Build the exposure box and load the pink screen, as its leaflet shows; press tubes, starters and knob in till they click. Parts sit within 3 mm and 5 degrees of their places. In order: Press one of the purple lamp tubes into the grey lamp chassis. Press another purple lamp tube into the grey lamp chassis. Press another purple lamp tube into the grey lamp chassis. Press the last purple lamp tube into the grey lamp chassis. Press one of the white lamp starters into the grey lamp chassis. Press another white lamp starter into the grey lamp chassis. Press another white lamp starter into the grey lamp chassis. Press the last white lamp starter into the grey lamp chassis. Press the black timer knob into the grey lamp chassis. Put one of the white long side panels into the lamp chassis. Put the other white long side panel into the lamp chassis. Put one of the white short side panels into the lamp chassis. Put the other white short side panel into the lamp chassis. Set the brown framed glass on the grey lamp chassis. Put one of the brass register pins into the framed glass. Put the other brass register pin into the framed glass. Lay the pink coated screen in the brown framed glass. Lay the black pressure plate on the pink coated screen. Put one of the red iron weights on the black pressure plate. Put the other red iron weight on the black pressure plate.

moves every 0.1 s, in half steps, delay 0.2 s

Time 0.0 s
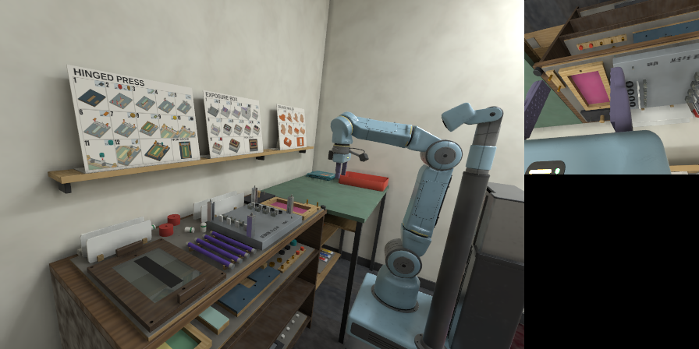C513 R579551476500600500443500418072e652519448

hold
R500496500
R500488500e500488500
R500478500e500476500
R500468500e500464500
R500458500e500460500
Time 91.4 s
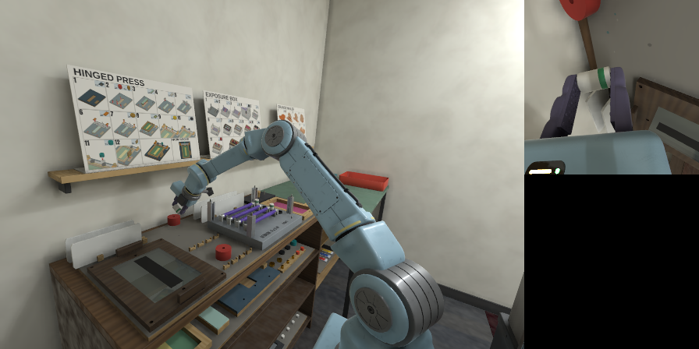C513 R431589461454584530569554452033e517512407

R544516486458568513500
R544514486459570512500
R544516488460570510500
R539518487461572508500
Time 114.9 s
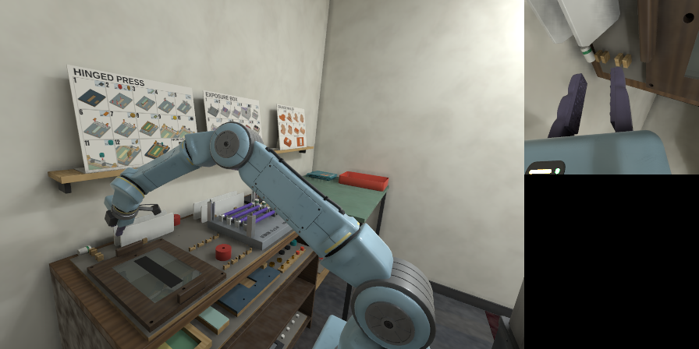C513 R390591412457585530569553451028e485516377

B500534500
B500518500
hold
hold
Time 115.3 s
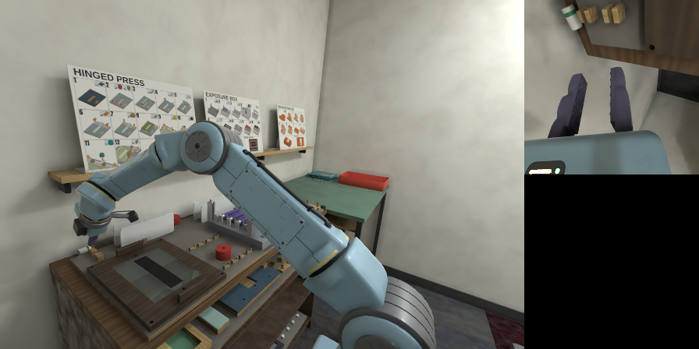C513 R383591402457585530569553451028e477516365

hold
hold
hold
R499500502500498500500
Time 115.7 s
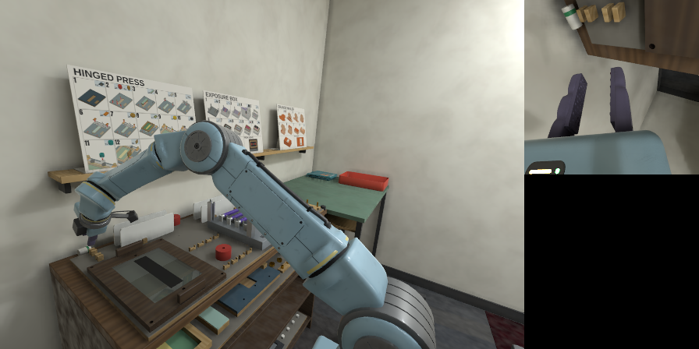C513 R384591403457585530569553451028e477516365

R497502505505490498500
R493506512514480496500
R488512521523464492500
R482516531532448488500
R481516538539440487500
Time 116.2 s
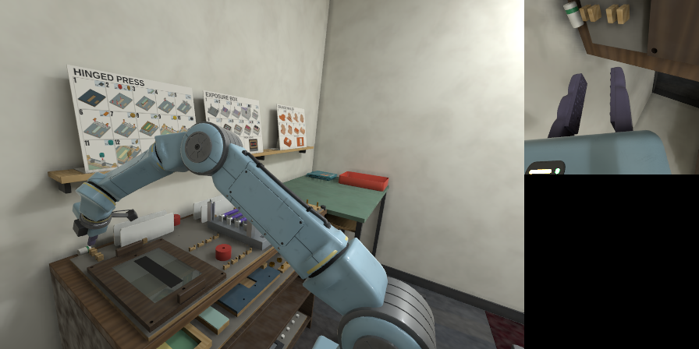C513 R383592404455584531575554463028e477519367

R480518537542436487513
R479516538544436483500
R479518538545438484500
R480518537547440485500
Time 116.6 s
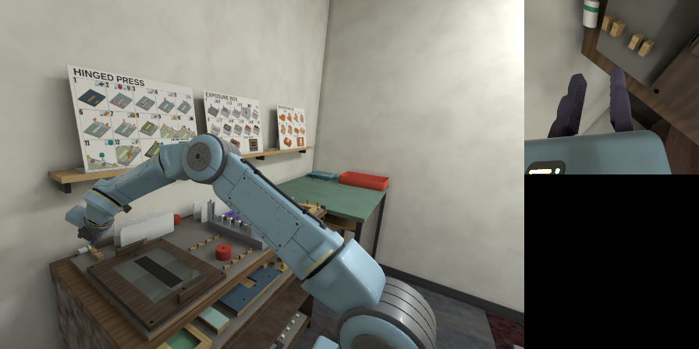C513 R378595412449579534586548517035e476526374

R480518537548442483500
R480516537546444482500
R482514533543450485500
R486510524531464490500
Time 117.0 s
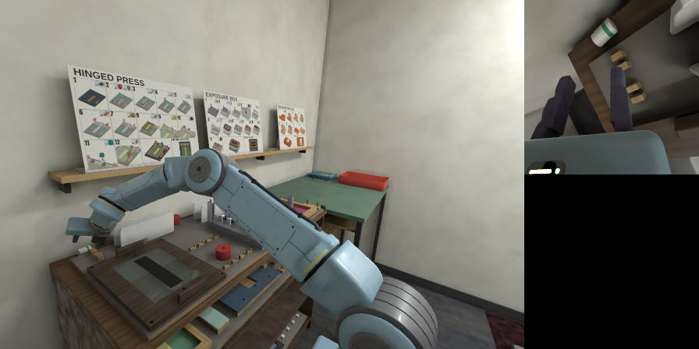C513 R373599421442573537570522568041e475535379

R490508513520478493500
R496504507511488497500
R498502503
hold
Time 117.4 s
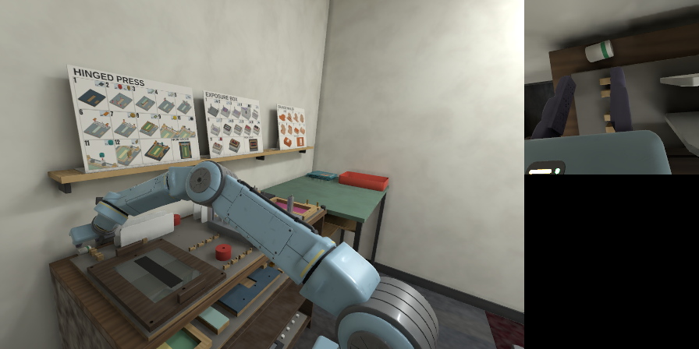C513 R371601425439570537553501585041e475540381

R500498500500500500500
hold
hold
R493508505503498499500
R483516511504496497500
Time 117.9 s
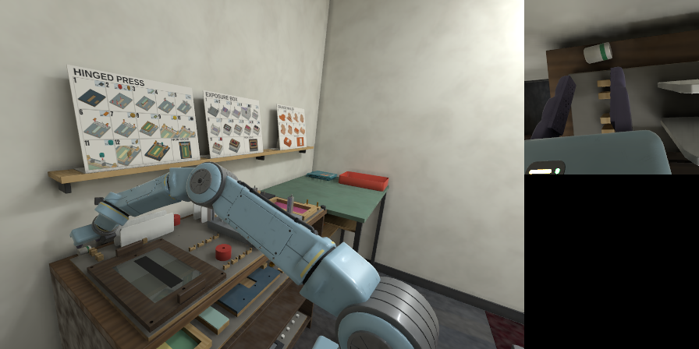C513 R371601426438569537552500586041e475540382

R472526517505496496500
R469528519506498497500
R473528515
R479524509
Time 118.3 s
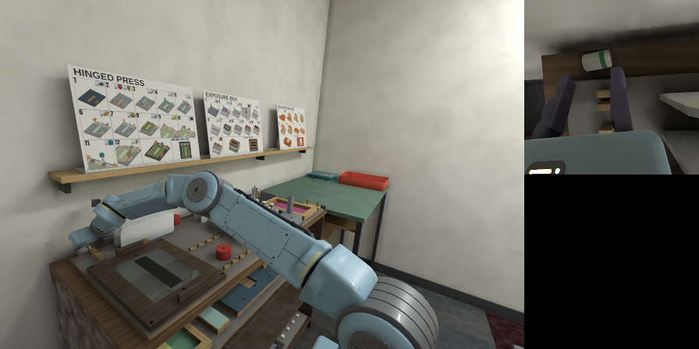C513 R366605428439570538549496587041e470552381

R485514506
R491508500
hold
hold
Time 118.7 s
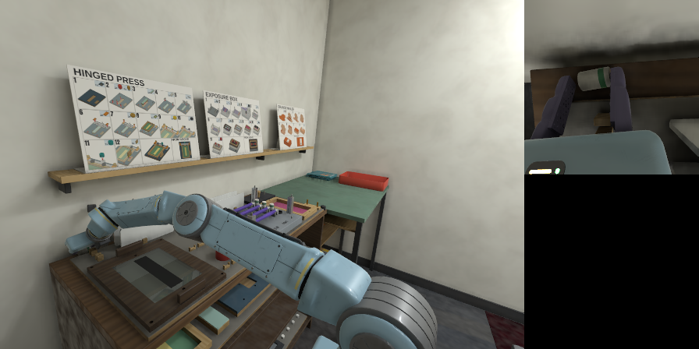C513 R362609430439569538549495587041e467560379

hold
R500500500500500500460
hold
hold
